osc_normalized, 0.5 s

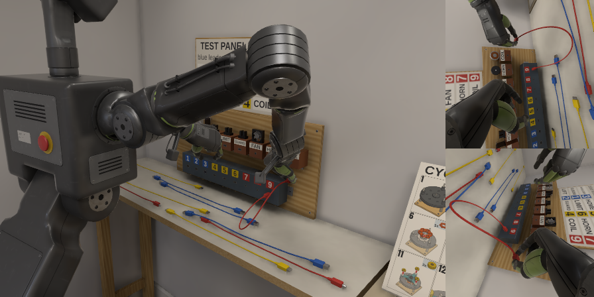R 423 -393 165, 64 -25 -73, 40 92 3, 2, tips 16 34 124, 16 57 126, 7 44 65, -10 42 59, -21 41 53. L 373 -150 196, 58 40 -71, -57 82 -1, 15, tips 15 -25 124, 15 -68 125, 7 -43 74, -10 -41 66, -21 -39 59. Base. Camera -467 -751 509, 81 53 -27, 55 -84 1

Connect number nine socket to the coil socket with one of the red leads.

[0.177, 0.148, 0.156, 0.007, -0.004, 0.302, 0.99, 0.000, 0.000, 0.000, 0.000, 0.000, 0.000, 0.000, -0.002, 0.007, 0.000, 0.000, 0.000, 0.000, 0.000, 0.000, 0.000, 0.000, 0.000, 0.000, 0.000, 0.000, 0.68, 0.000, 0.000, 0.000, 0.000, 0.000, 0.000, 0.000, 0.000, 0.000, 0.000, 0.000, 0.000, 0.000, 0.000, 0.000, 0.000, 0.000, 0.000]
